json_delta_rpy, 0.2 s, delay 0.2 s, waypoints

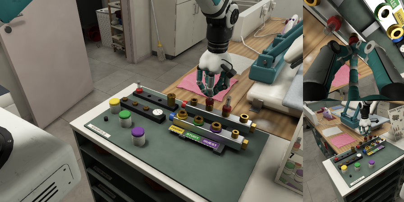R 690 -135 130, 1 0 -100, 18 98 0, 8, tips 0 -8 143, 9 -6 144, 14 4 145, -8 12 146, -9 -2 143. Base. Camera 40 -318 538, 69 46 -56, 53 -85 -3

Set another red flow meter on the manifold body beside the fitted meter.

{"arm": {"position": {"x": 0.0, "y": 0.0, "z": 4.0}, "rotation": {"roll": 0.1, "pitch": 0.4, "yaw": 0.2}, "grip": 0.13, "thumb": {"thumb_x": 0.0, "thumb_y": 18.6, "thumb_z": -13.7}, "index": {"index_x": -29.9, "index_y": 13.0, "index_z": -26.9}, "middle": {"middle_x": -26.2, "middle_y": -21.7, "middle_z": -26.9}, "ring": {"ring_x": 20.7, "ring_y": -29.3, "ring_z": -29.0}, "little": {"little_x": 27.9, "little_y": 8.5, "little_z": -23.9}}}
